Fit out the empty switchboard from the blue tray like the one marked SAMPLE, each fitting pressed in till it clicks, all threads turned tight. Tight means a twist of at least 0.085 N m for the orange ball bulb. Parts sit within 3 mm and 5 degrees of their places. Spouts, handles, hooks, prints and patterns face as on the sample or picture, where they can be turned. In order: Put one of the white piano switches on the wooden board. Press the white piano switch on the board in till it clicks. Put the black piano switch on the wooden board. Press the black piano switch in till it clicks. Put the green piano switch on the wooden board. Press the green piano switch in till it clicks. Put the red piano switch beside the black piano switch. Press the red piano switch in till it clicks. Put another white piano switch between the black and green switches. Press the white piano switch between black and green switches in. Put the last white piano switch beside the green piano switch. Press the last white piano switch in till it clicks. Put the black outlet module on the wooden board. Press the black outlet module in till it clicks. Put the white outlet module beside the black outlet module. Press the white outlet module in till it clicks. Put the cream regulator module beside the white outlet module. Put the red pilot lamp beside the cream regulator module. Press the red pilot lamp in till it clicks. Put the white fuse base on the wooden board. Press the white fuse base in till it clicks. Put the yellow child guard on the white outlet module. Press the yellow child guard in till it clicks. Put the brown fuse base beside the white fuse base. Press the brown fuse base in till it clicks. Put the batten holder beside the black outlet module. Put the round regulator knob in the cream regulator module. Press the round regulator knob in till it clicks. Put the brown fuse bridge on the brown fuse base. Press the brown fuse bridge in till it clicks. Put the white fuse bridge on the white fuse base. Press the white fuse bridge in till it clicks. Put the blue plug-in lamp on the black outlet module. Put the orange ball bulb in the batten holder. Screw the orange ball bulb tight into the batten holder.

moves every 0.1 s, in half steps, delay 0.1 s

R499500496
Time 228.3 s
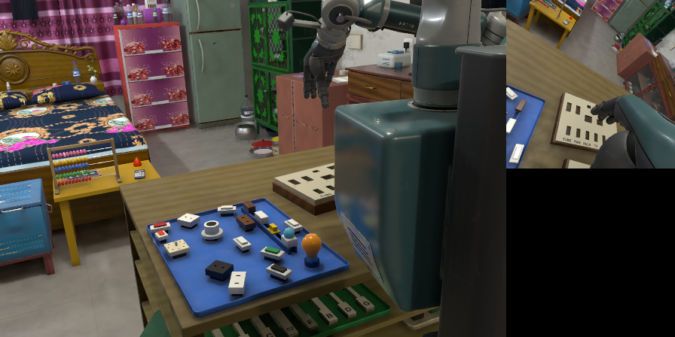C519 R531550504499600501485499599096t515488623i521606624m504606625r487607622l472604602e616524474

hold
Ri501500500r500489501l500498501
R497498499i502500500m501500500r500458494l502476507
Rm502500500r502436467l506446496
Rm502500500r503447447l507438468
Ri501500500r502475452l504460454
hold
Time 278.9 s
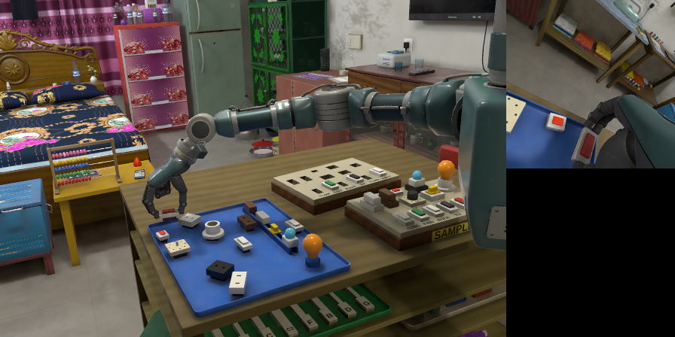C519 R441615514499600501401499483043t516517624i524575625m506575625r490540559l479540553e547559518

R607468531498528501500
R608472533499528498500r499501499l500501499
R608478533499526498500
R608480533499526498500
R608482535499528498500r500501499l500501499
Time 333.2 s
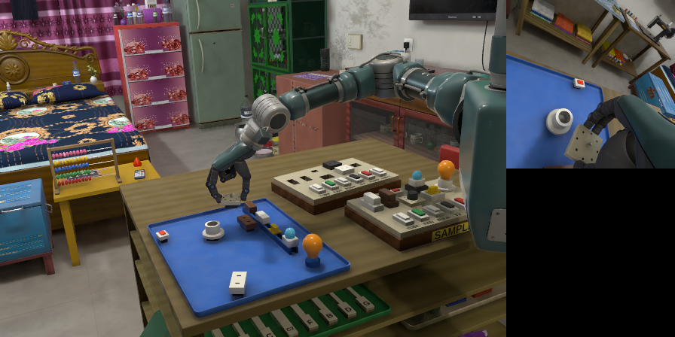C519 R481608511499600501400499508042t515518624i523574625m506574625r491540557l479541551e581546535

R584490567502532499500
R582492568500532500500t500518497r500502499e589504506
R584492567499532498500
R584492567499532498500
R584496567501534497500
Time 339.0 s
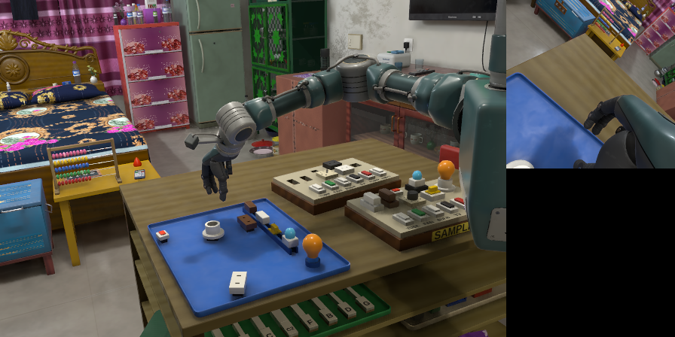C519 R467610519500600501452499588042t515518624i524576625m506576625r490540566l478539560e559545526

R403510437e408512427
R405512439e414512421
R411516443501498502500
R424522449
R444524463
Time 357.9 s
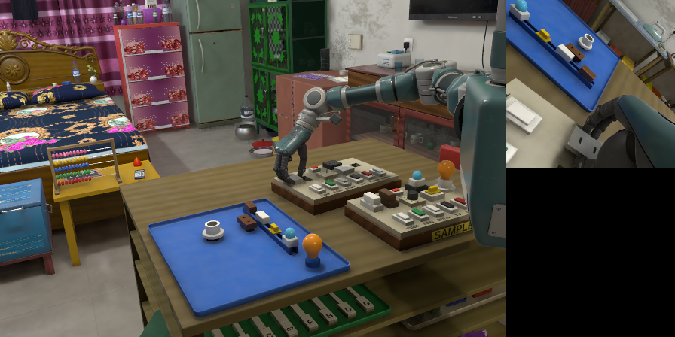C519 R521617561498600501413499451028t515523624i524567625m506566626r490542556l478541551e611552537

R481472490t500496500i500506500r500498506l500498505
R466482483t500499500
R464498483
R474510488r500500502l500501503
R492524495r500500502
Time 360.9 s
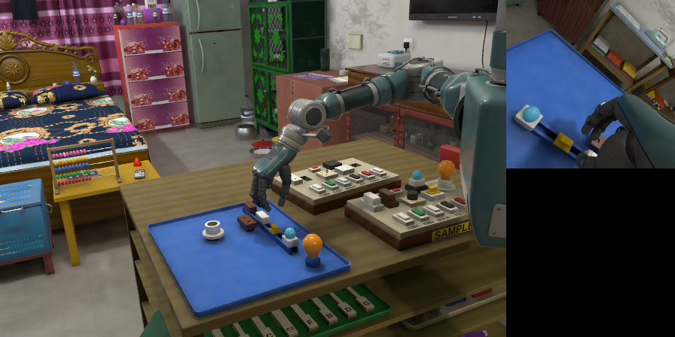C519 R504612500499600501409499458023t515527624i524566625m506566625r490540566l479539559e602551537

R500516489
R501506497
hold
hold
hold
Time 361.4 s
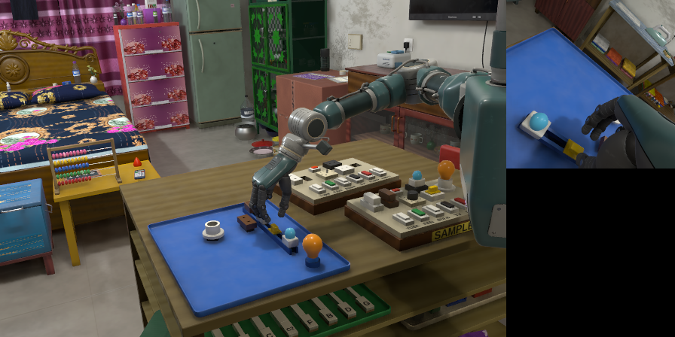C519 R503616497499600501408499460024t515527625i524566625m506566625r490540566l479539559e600551537

R501520497
R501538497
R501542497
R501526497t500504500i500498500m500498500
R501510497t500506500i500495500m500496500
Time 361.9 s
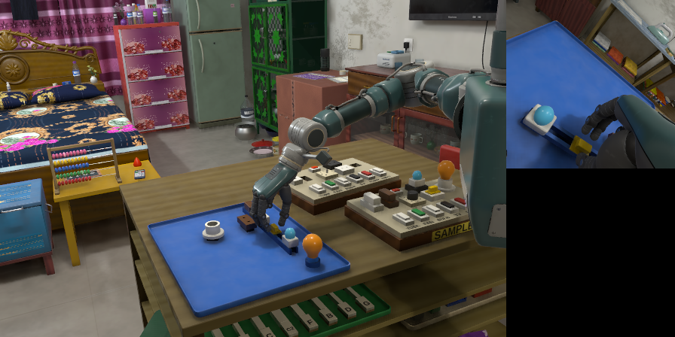C519 R503623497499600501408500460023t515527625i524566625m506566625r490540566l479539559e599553537

Rt500506500m500496500
Rt500505500i500495500m500496500
Rt500505500i500495500m500496500
Rt500504500i500495500m500496500
Rt500501499i499499500m499500500
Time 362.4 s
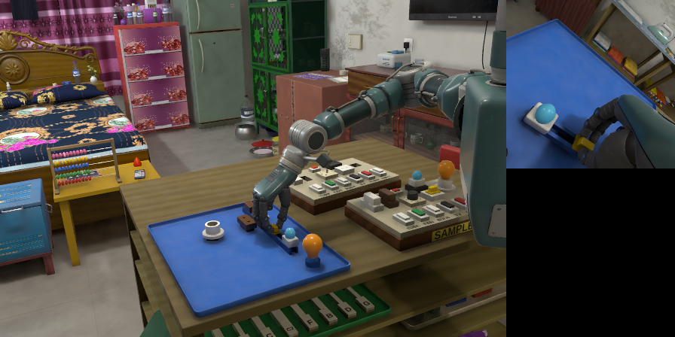C519 R503623497499600501408499460011t515534625i524559626m506561625r490540566l479539559e598553537

Rt501506498i499498499m500498499r500500499
R501490497t501512496i499496498m500496498r500500497l500500498
R501474497500502500500t502515495i499494498m500494497l501500497
R507458508498510501500m500493497r500500497
R522452524500524500500i499494498m499492497r500500497l501501497
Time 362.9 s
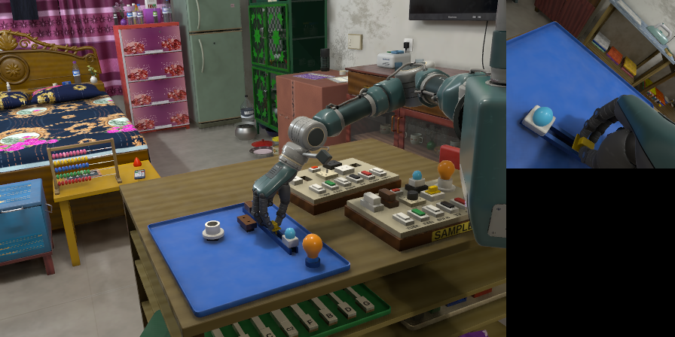C519 R503620497499600501408499461008t515537624i524559625m507561626r490540563l479539557e599553537

R538452546500536500500m499491496r500500497
R550458561500538500500t501512496r500500497l500500498
R556468571500538500500r500500497l500500498
R557474575502538499500
R557478575502540499500r500501498l500501498
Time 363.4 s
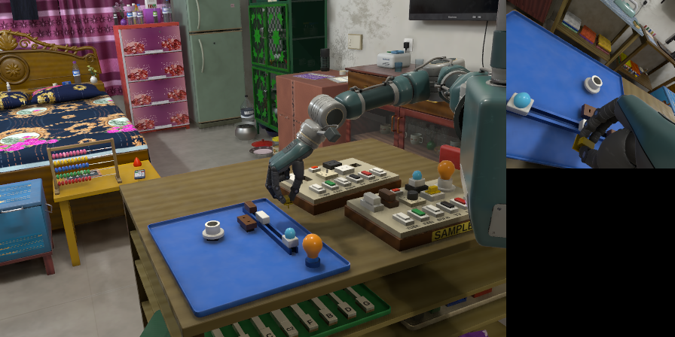C519 R514610512499600500400499490008t515537624i524559625m506561626r490540559l479540554e615551536

R560482576500540500500
R560484576500538500500
R560486578500538500500r499501499l500501499e567506474
R558488577502538499500e561508474
R560490576502538499500
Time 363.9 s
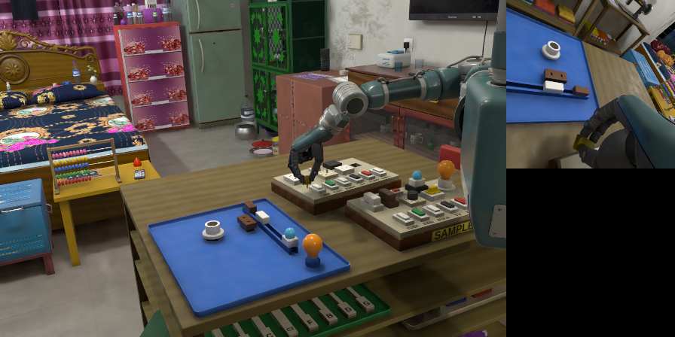C519 R529606532499600501403499524008t515537624i524559625m506561626r490541557l478541552e634551531

R560490576502538499500r500501499l500501499
R560494578500538500500
R558496579500538500500
R558496579500540500500
R560498578501540497500
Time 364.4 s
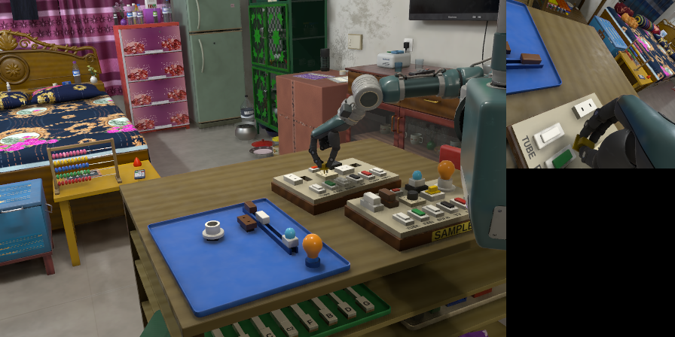C519 R544604552499600501416498555008t515537624i524559625m506561626r490542556l478542551e646552525

R560500578500538500500
R554504574500538500500
R549508565500538500500
R537512548502538499500
R527514535502538499500
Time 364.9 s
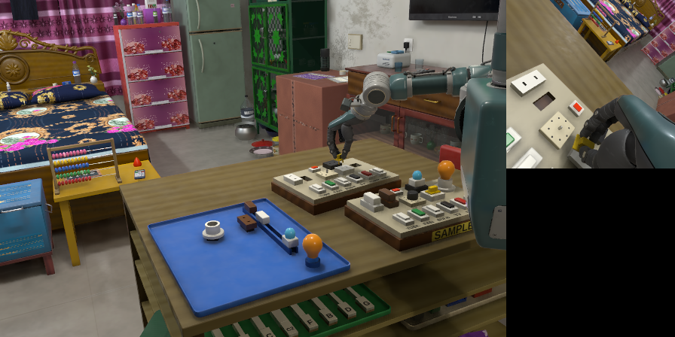C519 R558606570499600500439499580008t515537624i524559625m506561626r490542556l478542551e651551521

R515512518502530499500
R506510506
R500506500500504500500
hold
hold
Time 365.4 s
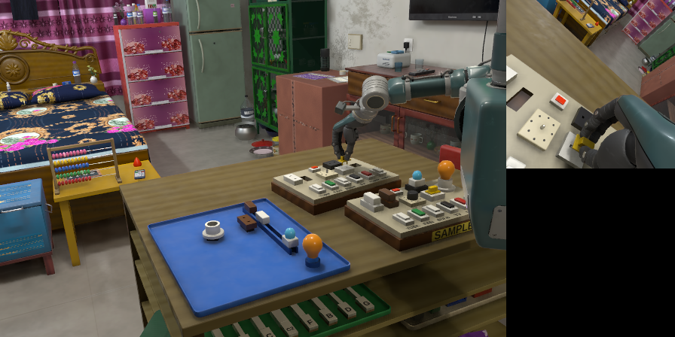C519 R561608574499600501454499589008t515537624i524559625m506561626r490542556l478542551e650550522

Rt501511496m500490495r500501499
hold
hold
R501504496502502499500
R501510496
R501514496499502498500
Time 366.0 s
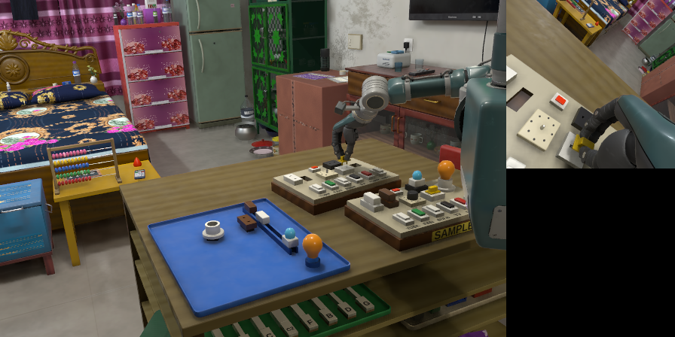C519 R561609574499600501454499589008t515537624i524558625m507561625r490543555l478542551e650550522

R499514498
R499516498
R501518497
R501520497
hold
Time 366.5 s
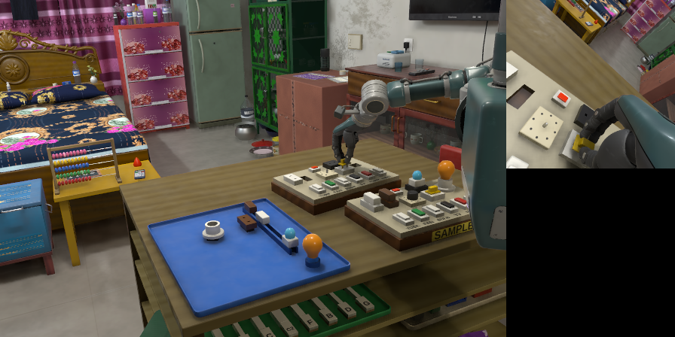C519 R561611574499600501455498589008t514536624i524557625m507561625r490543555l478542551e649550523

Rt503514496m499493497
hold
hold
R499506496
R498496494
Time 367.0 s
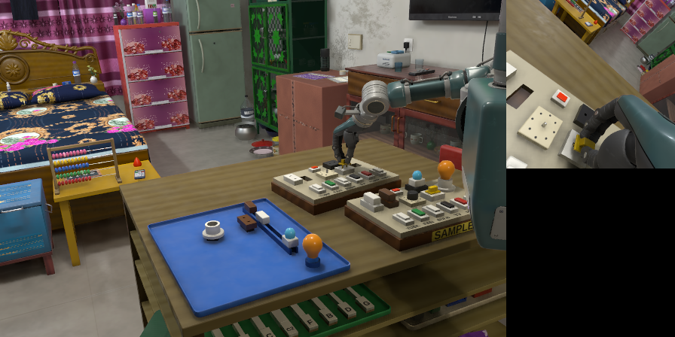C519 R561611574499600501455498589006t512538623i524557625m506561625r490543555l478542551e649550522

R497492497
R497492497
hold
R499500496
R501508497
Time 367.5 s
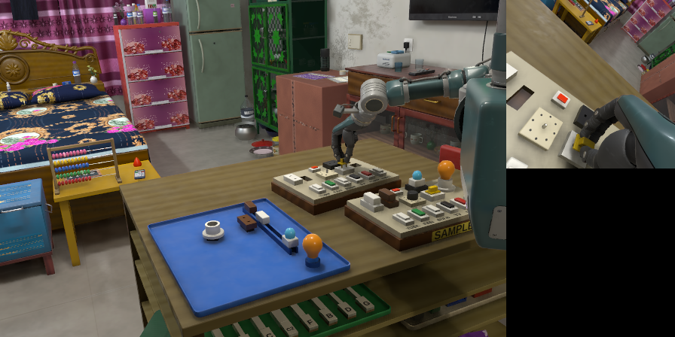C519 R560610574500600501455499589006t514538624i524558625m506560625r490543555l478542551e649550523

R501512497
R501510497t501512496i499493498m500495498
hold
hold
R502504499
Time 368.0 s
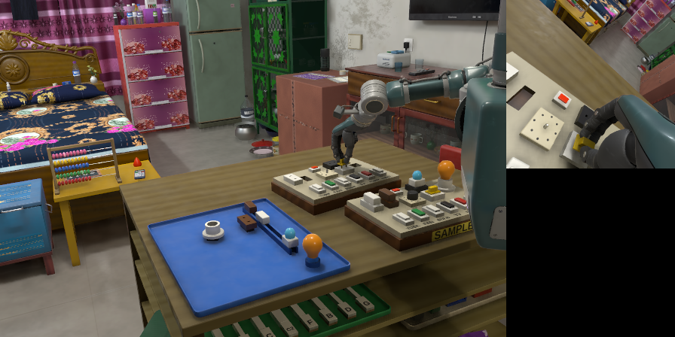C519 R560611574500600501455499589006t514538624i524558625m506560624r490543555l478542551e649550523

R502498499
R503494497
R502492493
R500496494
R501502496
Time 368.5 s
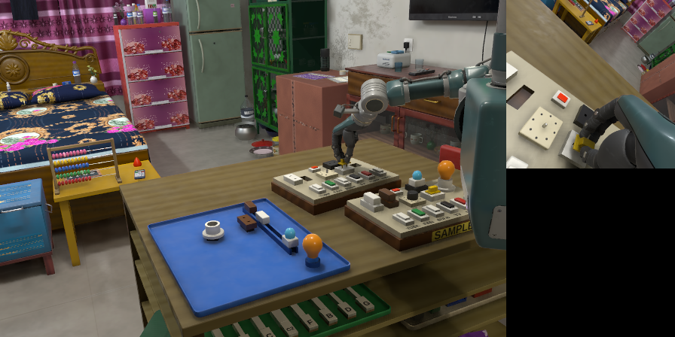C519 R561610574500600501455499589006t513538624i524558625m507560625r490543555l478542551e649550522

R499508498
R501512497
hold
hold
hold
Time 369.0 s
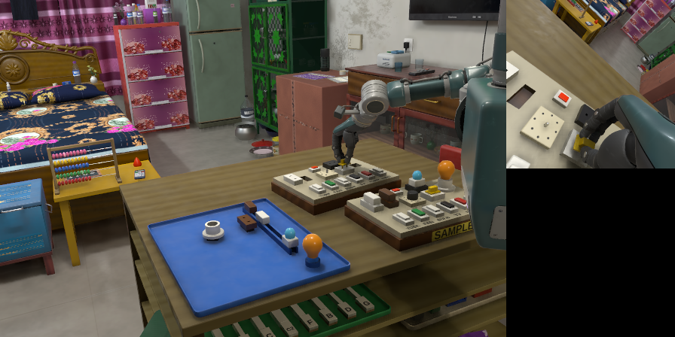C519 R561611574500600501455499589006t513538624i524558625m507560625r490543555l478542551e649550522

R499502498
R499498498
R501494502
R503492503
R503496501
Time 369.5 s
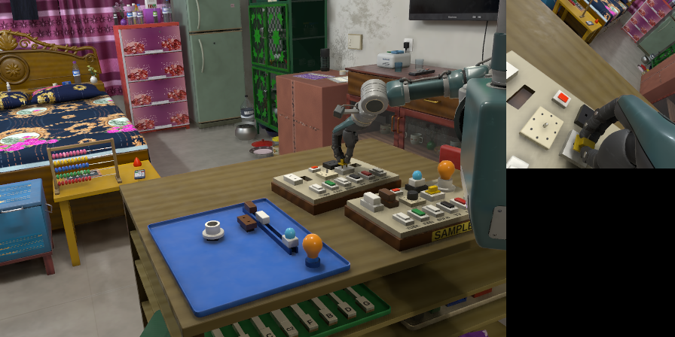C519 R561610574500600501455499589006t513538624i524558625m507560625r490543555l478542551e649550523

R502502499
R499510498
R499512498
hold
R501510497i498493497m500496499
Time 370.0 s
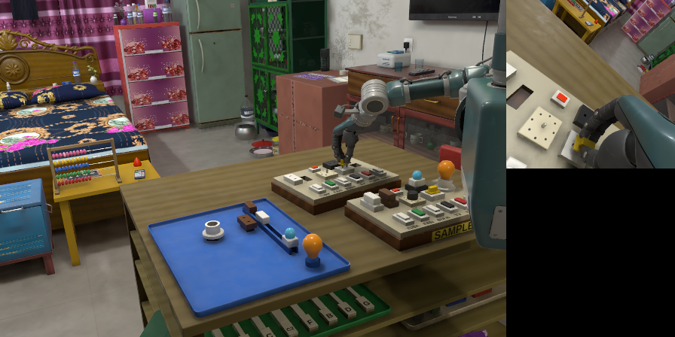C519 R561611574500600501455499589006t513538624i524558625m507560624r490543555l478542551e649549523

hold
hold
R501498497
R501490497
R499488496
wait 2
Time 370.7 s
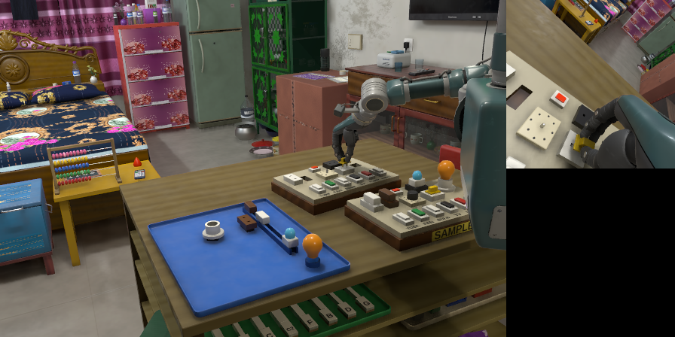C519 R561610574500600501455499589006t513538624i523558625m507561625r490543555l478542551e649549522

hold
hold
R499502498501502502500
R499506498501504502500
R499510498
R501512497
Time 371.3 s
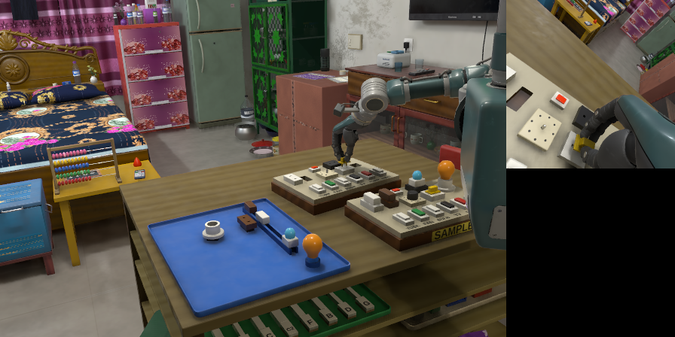C519 R561610574499600501456499590006t513538624i523558625m507561625r490543555l478542551e649549522

R501516497
R501518497e499508503
R499514498
Rt500513495
hold
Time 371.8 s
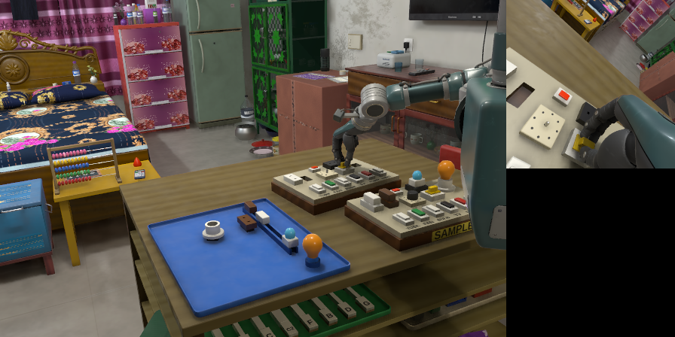C519 R561613574499600501457499590007t514537624i523558625m507560625r490543555l478542551e649550523

hold
R499500498t500507498i500496499m500498500
R499496498t501500500i500501500m500500501
Rt500499500m500501500
R499496498t500499500i500502500m500502500
R499494498t500499500i500502500m500503500
R501492497t500498500i500503500m500504500
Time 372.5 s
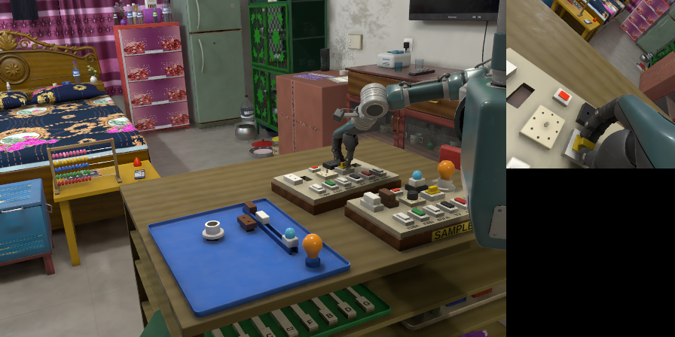C519 R560613574499600501457499590010t514535624i524559625m507561625r490543555l478542551e649550523

R502484499t501493500i500505500m500505500r500499504l500498503
R501476502t501493500i500505500m500503500l500499503
R494476513r500498507l500499503
R492484524r500499504l501499505
R492498526
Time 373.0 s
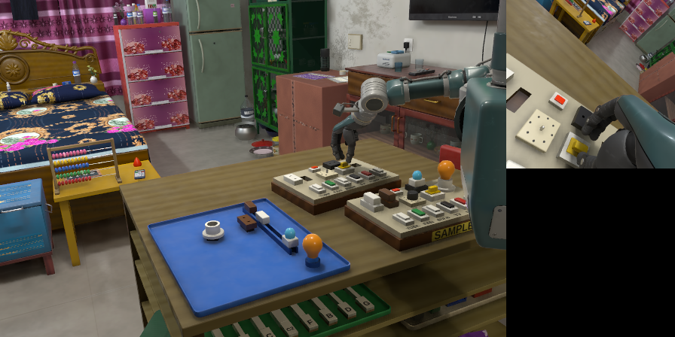C519 R560609575499600501456499590022t514528624i524565625m507566625r490541560l478541554e649550523

R496510518r500500502l501499504
R499522509r500500502l500499503
R500530500r500500502
R504538499t501501500r500500502
R504548499
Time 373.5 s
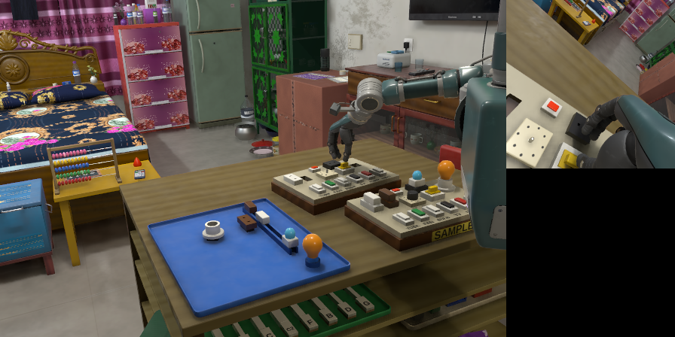C519 R559610580499600501456498590024t514527624i524566625m507566625r490541564l478539559e646550524

R505550502t502500501
R503550503501502496500
Rt503498502
Rt503498503
Rt504498503
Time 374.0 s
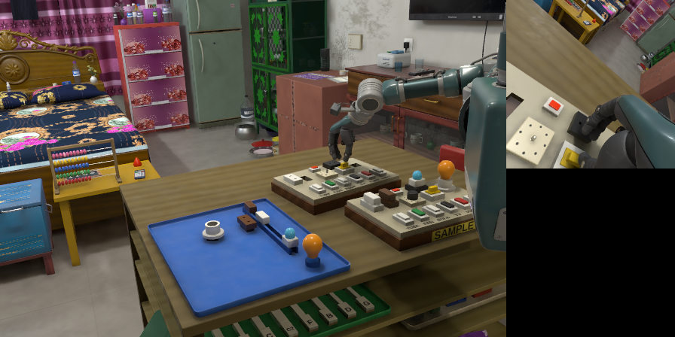C519 R559611579498600500456499590022t513529623i524566625m507566625r490541565l478539560e645550525

R498506505500500500500t505496503i500502500m499503500
Rt505495503
Rt505494502
hold
hold
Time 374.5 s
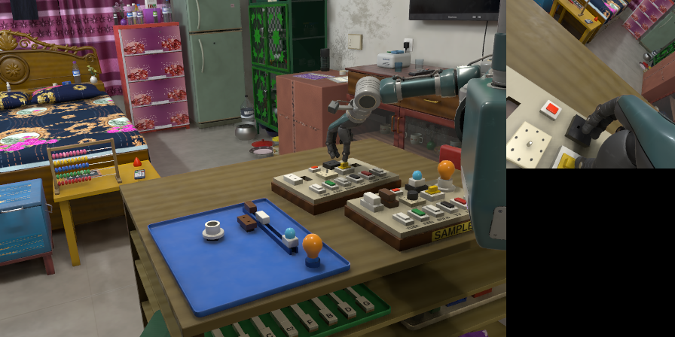C519 R558610581499600498456501590030t514523626i524568625m506568625r490541565l478539560e645550525

R500508494t504499500
R501506496t504499500
R501504496
R499502496
R499500496t502501500m500499500
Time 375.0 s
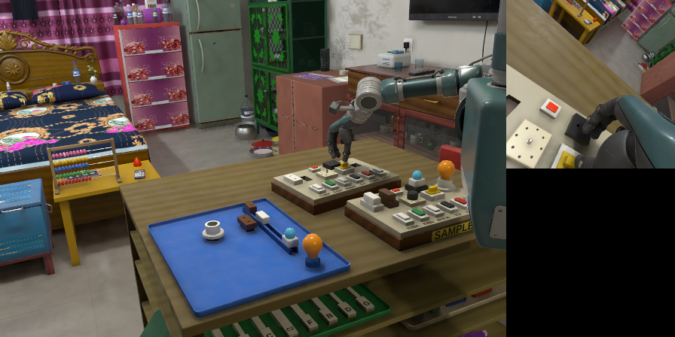C519 R559610580499600499456500590028t516525625i524568625m506569625r490541565l478539560e646550525

R499492496t500505499
R501484496t499510498i500498500m500497499r500500499l501500499
R488474483t499504499i500501500m500501500
R469472467t499489501i500511501m500511501r500499500
R444476446t499476501i500520501m500520501r500500501l500500501
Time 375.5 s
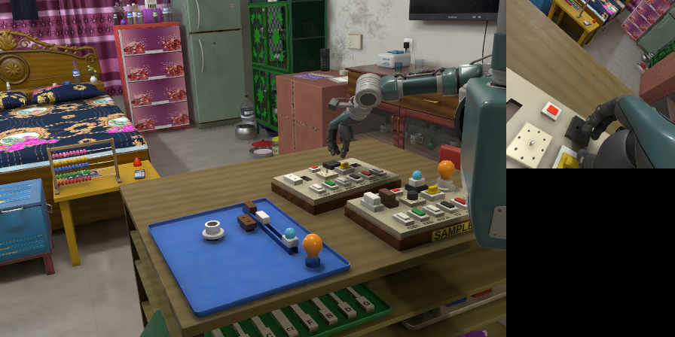C519 R557607578499600500456500590021t516531624i524568625m506568625r490541565l479539559e646550525

R428484430t499476500i500519500m500519500l500500501
R419492419
R416496416502502499500
R416500416
R416502416
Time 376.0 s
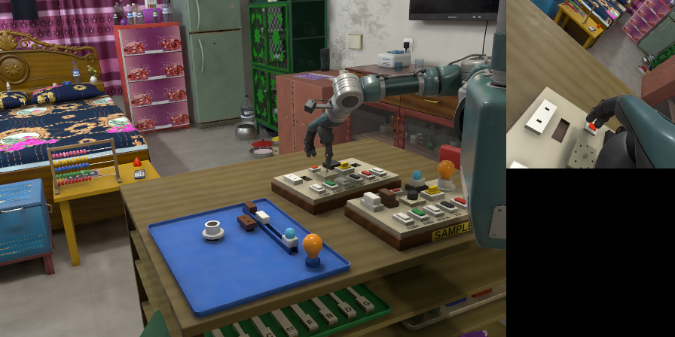C519 R538604561499600501457499590068t515506624i524588625m506588625r490540566l479539560e635550530

R417502417
R419504417
R419508417e401506519
R419510417e396502512
R419510417
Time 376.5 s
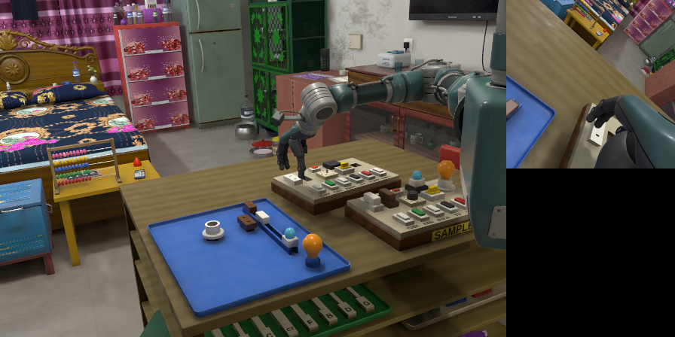C519 R517605540499600501457499590068t515505624i524589625m506589625r490540566l479539560e612553537

R419514417500502500500
R419518419
R419520419
R426524425502500499500
R432530431e407516472
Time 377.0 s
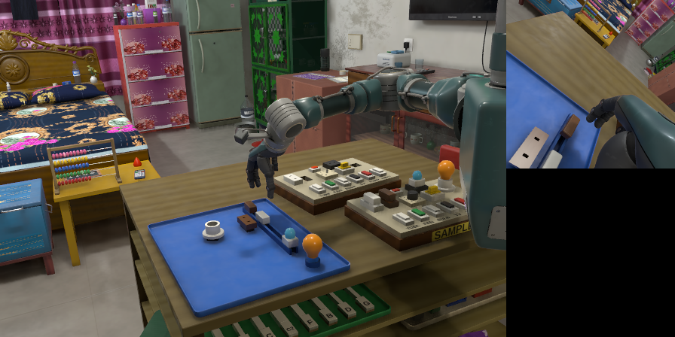C519 R496610520499600501458499591068t515505624i524589625m506589625r490540566l479539560e584555536

R449534448e432516476
R468534465e458512483
R488528483
R497514492
hold
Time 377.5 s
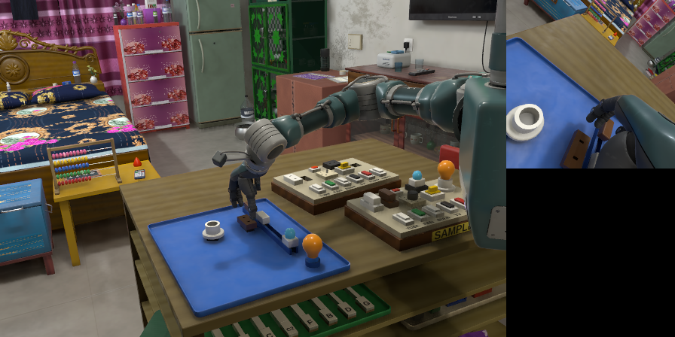C519 R486617511500600501458499591068t515505624i524589625m506589625r490540566l479539560e568559530

hold
hold
R502516499
R503532501500502500500
R504538501
R502530499t500504500i500497500m500497500
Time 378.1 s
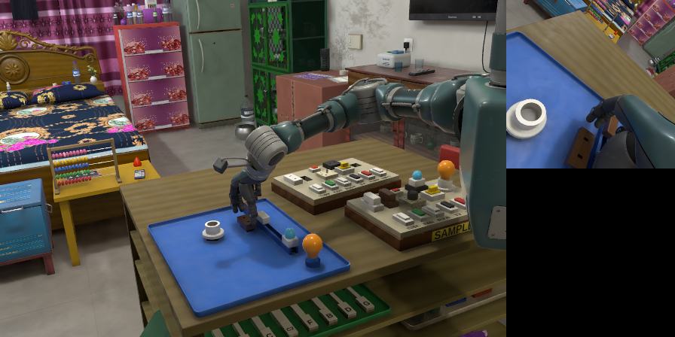C519 R487622511500600501459499591068t515505624i524589625m506589625r490540566l479539560e568560530

Rt500506500i500495500m500495500
R501502497t500506500i500495500
Rt500505500i500495500m500495500
Rt500504500i500495500m500495500
Rt500504500i500495500m500495500
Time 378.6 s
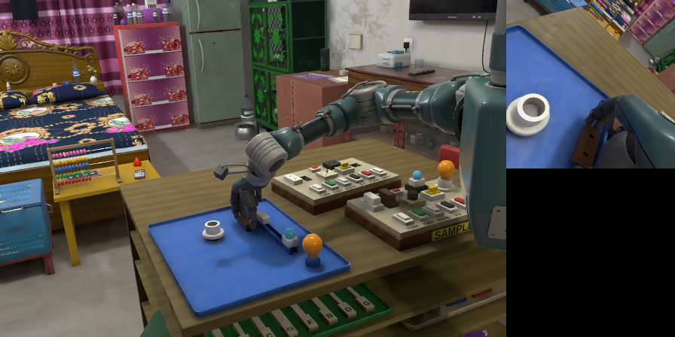C519 R487625511500600501459499591057t515511624i524583625m506584625r490540566l479539560e568562530

Rt500499500i500495500m500495500
Rt500504500i500499500m500499500
Rt501511499i500497500m500497499r500500498l500500498
Rt501519498i499495500m500495499r500500497l501500497
R502488499t501518498i499492499m500493498
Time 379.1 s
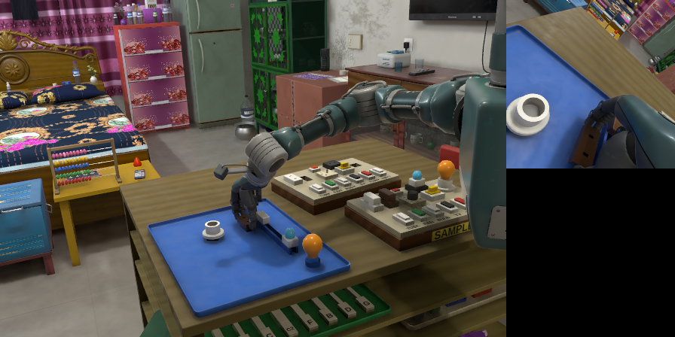C519 R487625511500600501459499591052t515513624i524580626m506580625r490541565l479539559e568562530

R502472499t501518498i499490499m500490498r500500497l501501497
R509452507500498500500r500500497
R518436519l500500498
R534428541t501518497r500500497l500500498
R549434559500498500500e573464527
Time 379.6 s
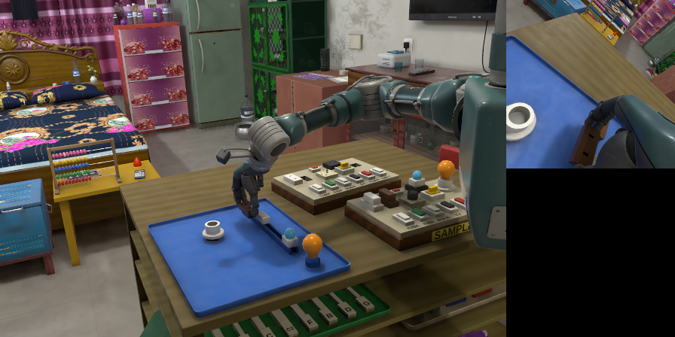C519 R488616513500600501458499591051t515514624i524580626m506580625r490540561l479540555e571559531

R561448574r500501497l500501498
R567462580500498500500
R568474582
R568482582502498499500r499501498l500501498
R569488584
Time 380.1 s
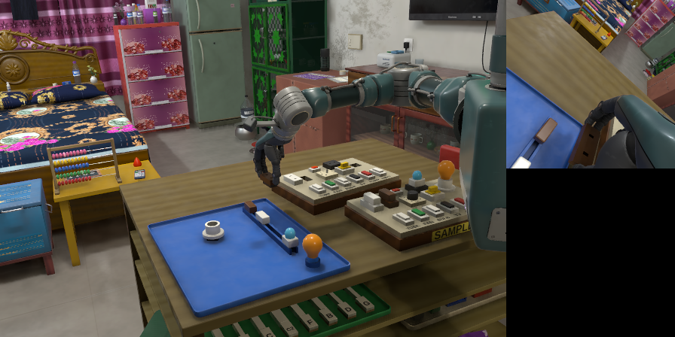C519 R505604534499600501457499590051t515514624i524580626m506580625r491541558l479540553e593553537

R569496585e593492498
R569502585500498500500e589490493
R569510585
R567518580503498501500
R559526570
